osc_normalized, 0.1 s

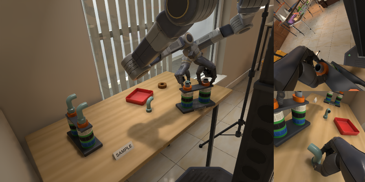R 366 -198 29, -36 6 -93, 17 99 0, 9, tips 15 30 124, 16 62 126, 7 45 63, -10 42 57, -21 41 51. L 200 -128 131, 0 0 -100, 77 64 0, 21, tips 16 -21 124, 15 -71 125, 6 -44 69, -10 -40 61, -21 -40 55. Base. Camera -208 634 534, 70 -54 -46, -65 -76 -9

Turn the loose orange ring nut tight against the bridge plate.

[0.000, 0.000, 0.000, 0.000, 0.000, 0.000, 1.00, 0.000, 0.000, 0.000, 0.000, 0.000, 0.000, 0.000, 0.000, 0.000, 0.000, 0.000, 0.000, 0.000, 0.000, 0.000, -0.002, 0.001, -0.014, 0.000, 0.000, 0.000, 0.87, 0.000, 0.000, 0.000, 0.000, 0.000, 0.000, 0.000, 0.000, -0.008, 0.000, -0.001, -0.006, -0.003, 0.001, -0.010, 0.000, 0.000, 0.000]
